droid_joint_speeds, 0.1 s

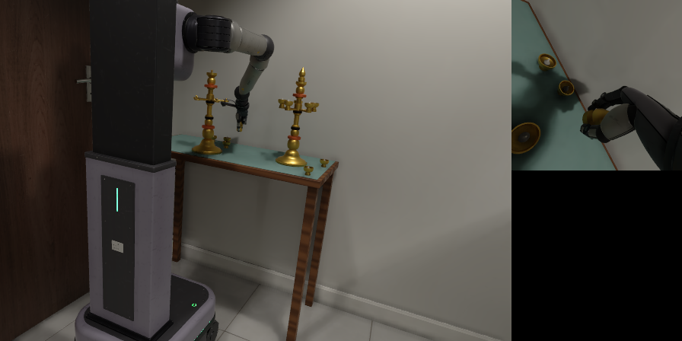R joints 94 14 44 71 64 23 -110, 615 -21 852, 0 -1 -100, 95 30 0, 22, tips 13 19 104, 20 52 105, 5 54 105, -8 36 47. Torso joints 840. Base. Camera -908 -721 1089, 90 35 -25, 38 -92 10

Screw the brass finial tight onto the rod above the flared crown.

[0.64, 0.25, 0.05, 0.81, 0.02, 0.40, 0.29, 0.92, 0.001, 0.010, 0.000, 0.007, -0.010, -0.003, 0.000, 0.000, 0.000, 0.000, 0.000, 0.000, 0.000, 0.000, 0.000, 0.00]
